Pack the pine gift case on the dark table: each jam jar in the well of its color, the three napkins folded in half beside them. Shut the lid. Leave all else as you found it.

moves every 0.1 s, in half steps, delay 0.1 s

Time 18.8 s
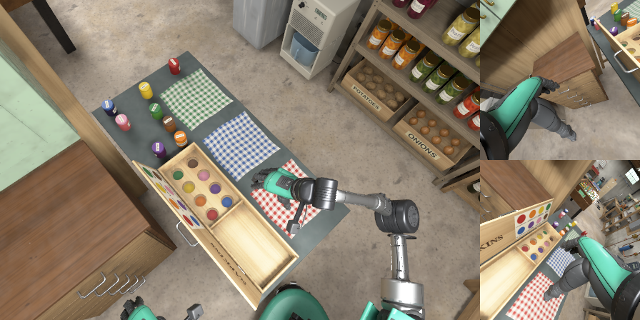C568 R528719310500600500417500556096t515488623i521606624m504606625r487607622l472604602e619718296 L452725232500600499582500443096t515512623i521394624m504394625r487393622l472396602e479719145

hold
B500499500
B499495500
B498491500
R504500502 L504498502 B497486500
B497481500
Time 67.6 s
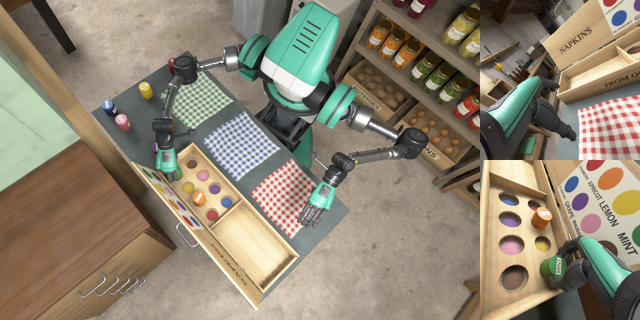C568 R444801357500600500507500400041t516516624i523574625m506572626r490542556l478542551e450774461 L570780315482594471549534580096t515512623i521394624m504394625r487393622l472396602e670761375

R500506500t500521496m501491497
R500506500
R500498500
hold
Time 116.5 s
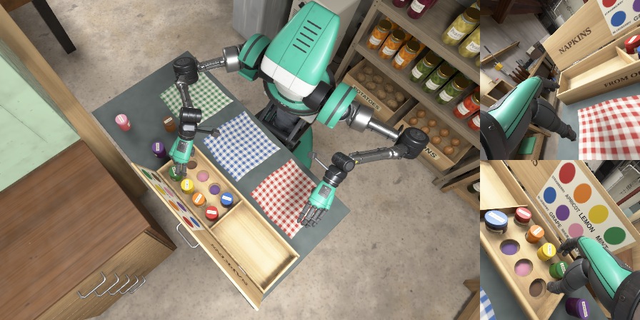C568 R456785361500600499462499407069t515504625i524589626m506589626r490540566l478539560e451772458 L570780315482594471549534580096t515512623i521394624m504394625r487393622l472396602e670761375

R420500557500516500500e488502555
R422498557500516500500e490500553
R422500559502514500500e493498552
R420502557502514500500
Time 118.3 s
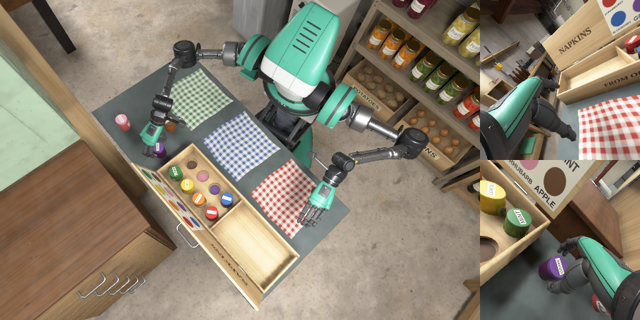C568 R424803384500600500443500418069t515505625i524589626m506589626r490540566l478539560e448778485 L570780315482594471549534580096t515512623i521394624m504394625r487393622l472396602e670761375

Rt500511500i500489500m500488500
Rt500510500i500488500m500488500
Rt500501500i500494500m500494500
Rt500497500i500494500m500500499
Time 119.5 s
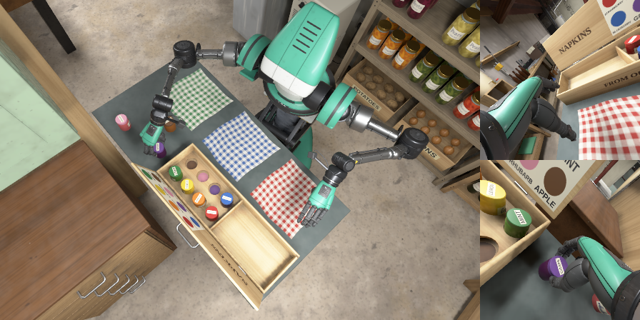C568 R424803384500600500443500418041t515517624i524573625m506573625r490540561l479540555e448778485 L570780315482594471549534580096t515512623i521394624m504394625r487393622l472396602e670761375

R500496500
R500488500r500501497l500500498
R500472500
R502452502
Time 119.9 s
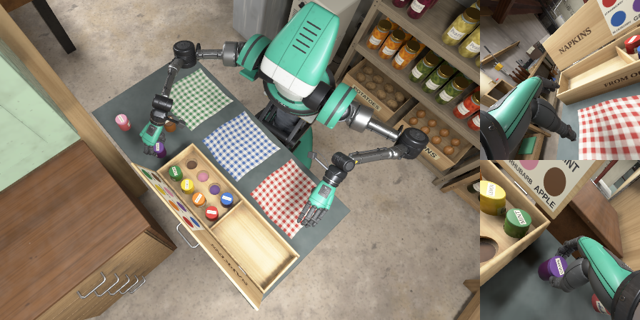C568 R424803384500600500443500418041t515517624i524573626m506573625r490540558l479540553e448778485 L570780315482594471549534580096t515512623i521394624m504394625r487393622l472396602e670761375

R502432500r499501499l500501499e499476486
R504414498e498466476
R510406495500498500500
R534428478500492500500r500502499l500501499
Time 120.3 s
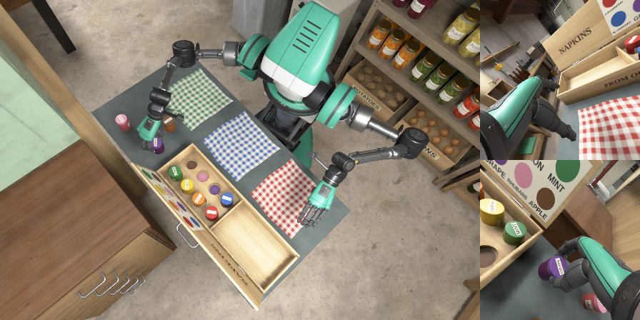C568 R424789384500600499443500418041t515517624i524573626m506573625r490541557l478541552e447773482 L570780315482594471549534580096t515512623i521394624m504394625r487393622l472396602e670761375

R561454458500486500500
R580480447500482500500
R584492443500480502500
R584498441500480500500
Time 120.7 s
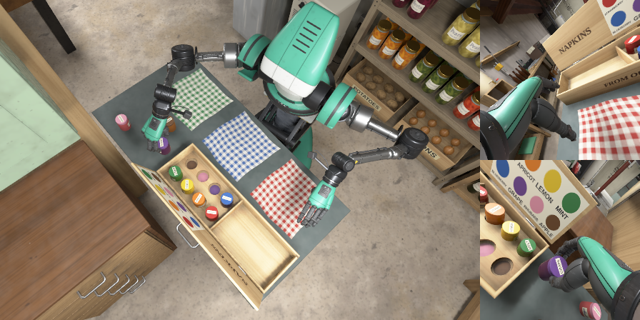C568 R435779376500600500451500413041t515517624i524573626m506573625r490543556l478542551e448770473 L570780315482594471549534580096t515512623i521394624m504394625r487393622l472396602e670761375

R584500441500480500500
R586500442500480500500e514492447
R586498444500480500500
R584496443500480500500
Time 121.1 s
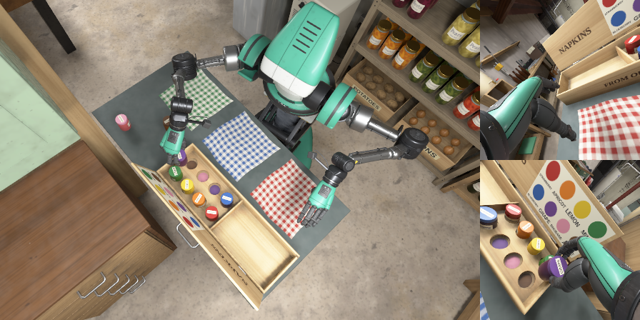C568 R451779365500600500463500407041t515517624i524573626m506573625r490543556l478542551e450770461 L570780315482594471549534580096t515512623i521394624m504394625r487393622l472396602e670761375

R584500443500480500500
R584500441498480500500
R584502443498482500500
R573520451500484500500e525500454
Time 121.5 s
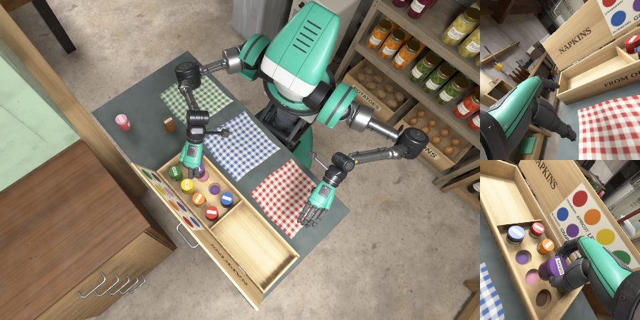C568 R471779351500600500479500402041t515517624i524573626m506573625r490543556l478542551e455769448 L570780315482594471549534580096t515512623i521394624m504394625r487393622l472396602e670761375

R561540460500486500500e520510465
R534554476e507524488
R512556493498496500500e498528504
R498544502
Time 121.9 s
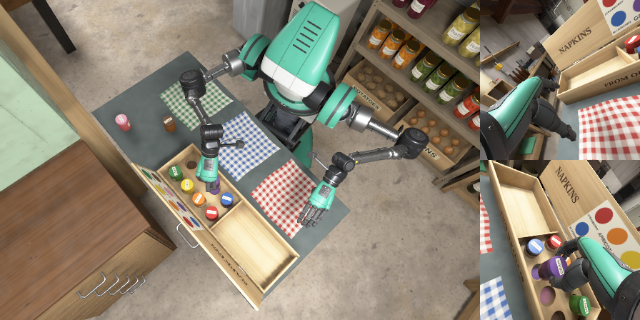C568 R483785343500600500488500401041t515517624i524573626m506573625r490543556l478542551e459771440 L570780315482594471549534580096t515512623i521394624m504394625r487393622l472396602e670761375

R498524502
R500510502
hold
hold
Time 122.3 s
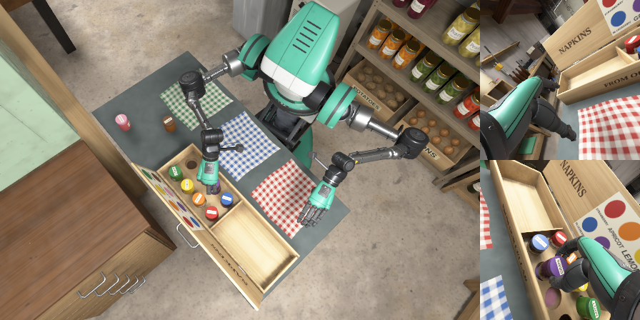C568 R484793343500600500489500401041t515517624i524573626m506573625r490543556l478542551e459774442 L570780315482594471549534580096t515512623i521394624m504394625r487393622l472396602e670761375

hold
R502500500
R504504498
R506508498
R504508500
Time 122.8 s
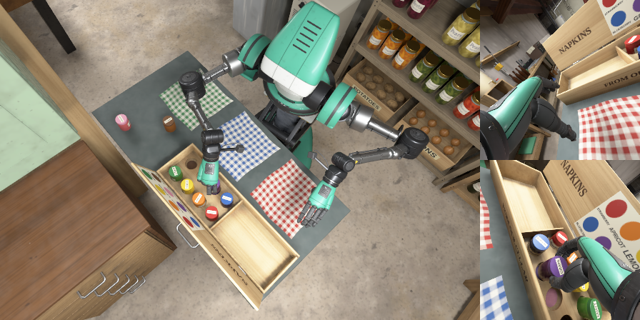C568 R484794343500600500489500401041t515517624i524573626m506573625r490543556l478542551e459775442 L570780315482594471549534580096t515512623i521394624m504394625r487393622l472396602e670761375

R502508500
R500510500
R500510500
R500510502
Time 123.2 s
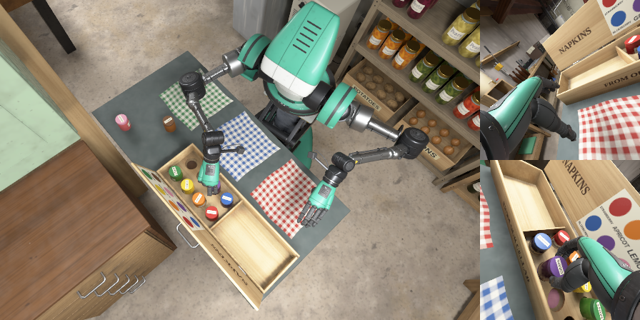C568 R484797343500600500489500401041t515517624i524573626m506573625r490543556l478542551e459776442 L570780315482594471549534580096t515512623i521394624m504394625r487393622l472396602e670761375

R500510502
R500510500
R500508500
R502508500t500521496i498490498
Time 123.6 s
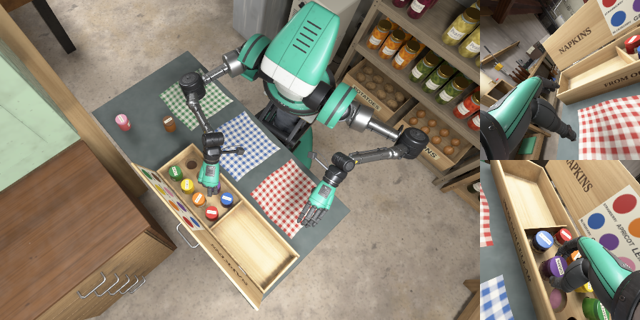C568 R484799343500600500489500401041t515517624i524573626m506573625r490543556l478542551e459777443 L570780315482594471549534580096t515512623i521394624m504394625r487393622l472396602e670761375

R502508502
R500506502
R500506502
R500506500
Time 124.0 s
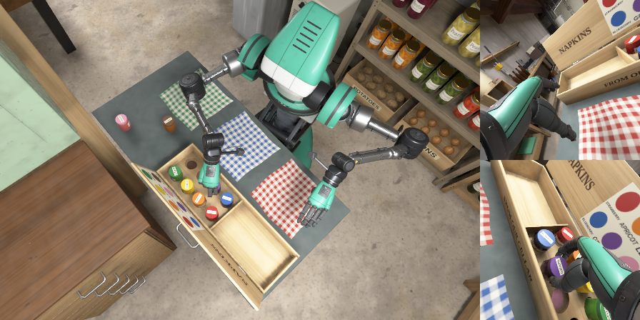C568 R484801343500600500489499401041t515517624i524573626m506573625r490543556l478542551e458778443 L570780315482594471549534580096t515512623i521394624m504394625r487393622l472396602e670761375

R500504500
R500506500
R500498500
hold
hold
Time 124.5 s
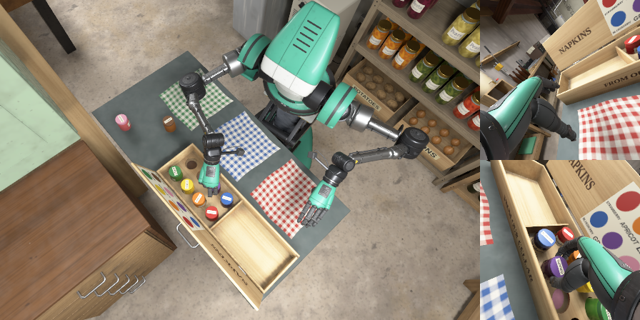C568 R484801343500600499489499401041t514516624i524573626m506573625r490543556l478542551e458778443 L570780315482594471549534580096t515512623i521394624m504394625r487393622l472396602e670761375

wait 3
R500500500t501513498i499494499m500493498
Rt500502500i500499500m500499500
Rt500499500i500501500m500501500
Rt500499500i500502500m500502500
Rt500499500i500503500m500502500
Rt500498500i500503500m500503500
Rt500497500i500503500m500503500
